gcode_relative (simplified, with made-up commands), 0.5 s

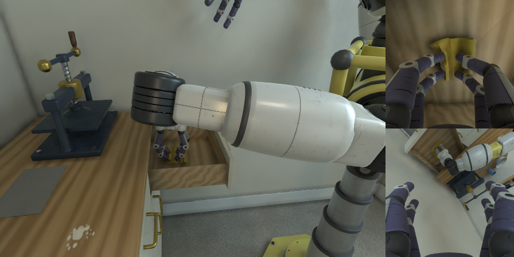R 654 87 1360, 39 42 -82, -20 91 37, 202, tips 29 -117 235, 29 116 235, -29 116 235, -29 -116 235. L 767 268 709, 3 2 -100, -79 -61 -3, 29, tips 29 28 235, 29 -27 235, -29 -27 235, -29 27 235. Camera 82 948 1350, 56 -69 -46, -78 -62 -1

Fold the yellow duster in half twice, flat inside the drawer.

T2 G91 G1 X-5.9 Y-3.3 Z0.1 A-0.1 B-0.1 C0.5 S9.5
T2 M100 (thumb) 0.0 -6.6 -2.1
T2 M100 (index) 0.0 11.6 -3.1
T2 M100 (middle) 0.0 11.6 -3.1
T2 M100 (ring) 0.0 -12.7 -3.1
